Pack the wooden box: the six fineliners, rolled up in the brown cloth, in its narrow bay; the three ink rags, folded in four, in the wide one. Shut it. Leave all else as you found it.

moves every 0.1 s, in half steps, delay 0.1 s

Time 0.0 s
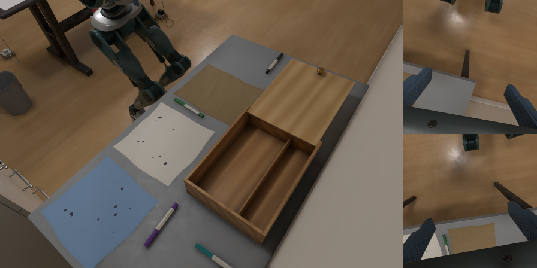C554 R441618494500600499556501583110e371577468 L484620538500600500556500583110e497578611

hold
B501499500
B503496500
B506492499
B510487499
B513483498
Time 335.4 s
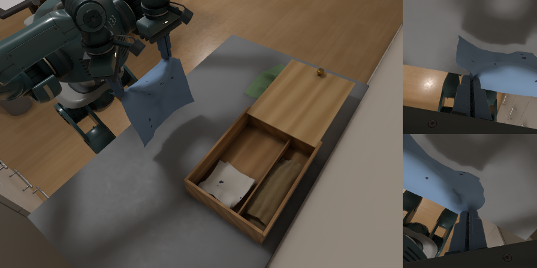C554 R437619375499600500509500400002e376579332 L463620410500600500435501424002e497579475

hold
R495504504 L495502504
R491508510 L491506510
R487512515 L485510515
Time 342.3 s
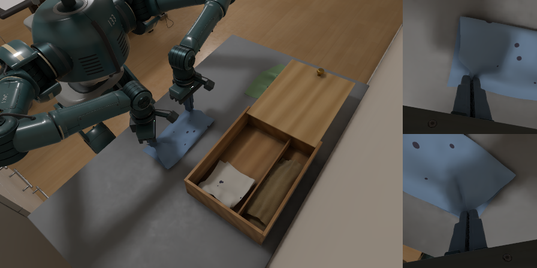C554 R448675372500600500511500401002e390602326 L475674408500600500437500422002e507605473

R491520509 L491518509
R490516507 L492516508
R493512505 L494514507
R497510503 L495510504
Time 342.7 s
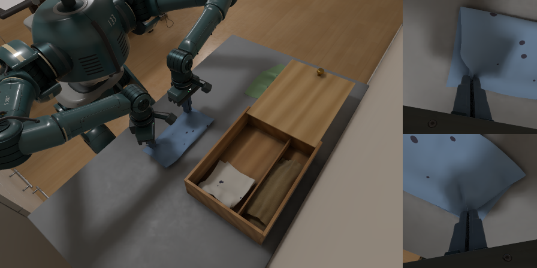C554 R446679374500600500511500401002e391604326 L473678409500600500437500422002e508607473

hold
hold
hold
R497500499500500500524 L503500503500500500527e498494501
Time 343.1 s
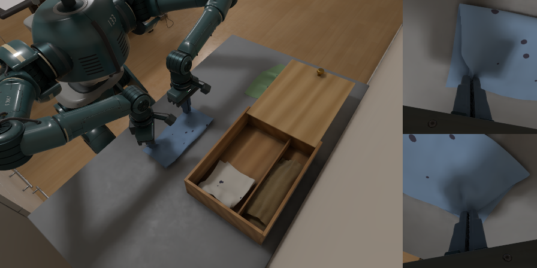C554 R445680375500600500511500401002e391605326 L472680410500600500437500422002e508607473

R495500498 L505502507
R495502498 L506502508
R497502497 L507502510
R497502497 L506502508
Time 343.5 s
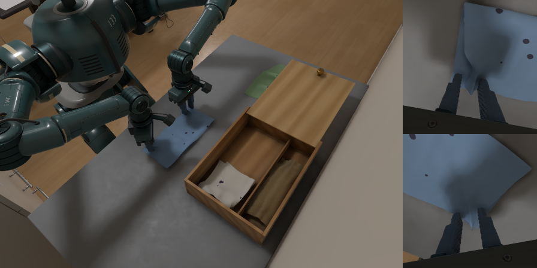C554 R445681374500600500511500401026e390605326 L473680411500600500437500422029e508607475

R497502497 L505502507
hold
hold
hold
R497482499e495484502 L500494500
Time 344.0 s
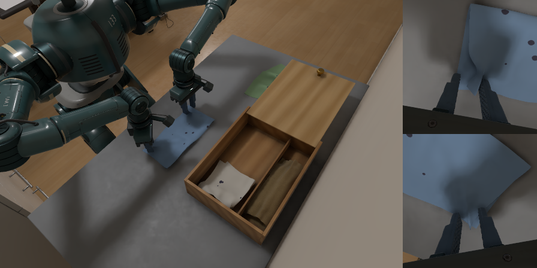C554 R444681374500600500511500401026e390605325 L474680412500600500437500422029e508607476

R496464495500502500500 L500490500
R496452491500504500500 L500484500
R494448485500508500500 L499480498
R488460477500516500500 L499478498
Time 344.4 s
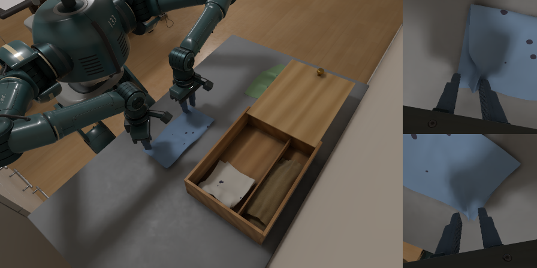C554 R443674373500600500510500400026e387601325 L474678412500600500437500422029e508606477

R485476472500524500500 L499478498
R484484468500528500500 L500480496
R484484468500528500500 L499484494
R484484468500528500500 L498486490
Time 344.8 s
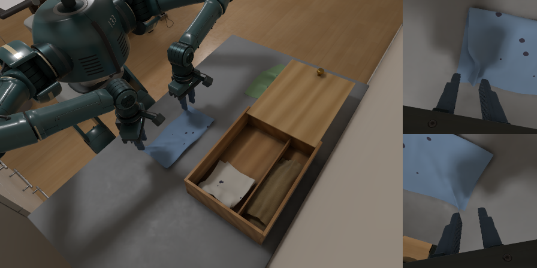C554 R440668367500600500494500400026e380599324 L474674412500600500437500422029e508604477

R484484468500528500500 L499488487
R484484468500526500500 L500490485
R484484468500526500500 L498492481500498500500
R486484469500528500500e471492500 L497494479
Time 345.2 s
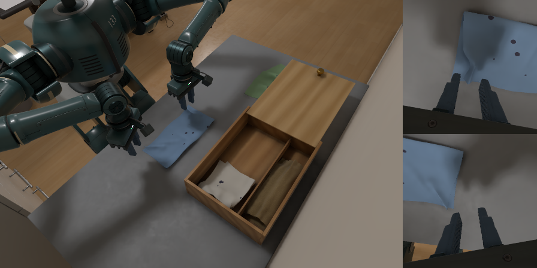C554 R437664360500600500473500404026e371599322 L474671409500600500437500422029e507603475

R488486473500528500500 L497496479
R492490477500528500500 L497496479
R494494481501528502500 L498496477
R497496484499528503500 L497496477
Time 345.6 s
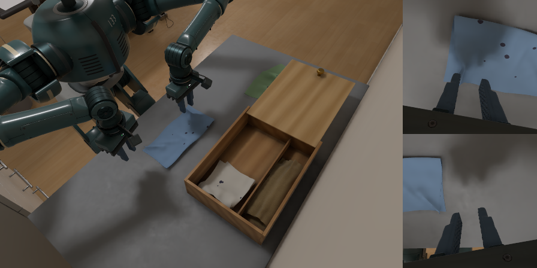C554 R434661354501600500454501411026e365598322 L473670405500600500438500421029e506602471

R498496486498526501500 L497496479
R498496486500526500500 L497498479
R497496484500528500500 L497498477
R498496486500528500500 L497500477
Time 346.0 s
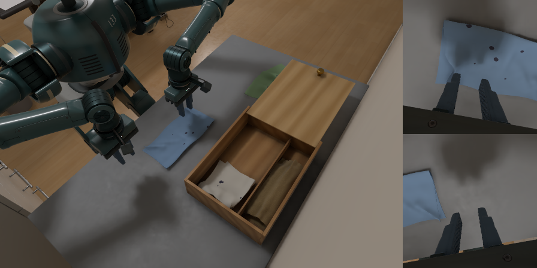C554 R434660350500600500437500423026e364598322 L472669400500600500438500421029e505602466

R498496486500528500500 L497500479
R496496486500528500500 L497500479499500498500
R496496486500526500500 L497502477
R498496486500526500500e493492503 L497502477497500499500
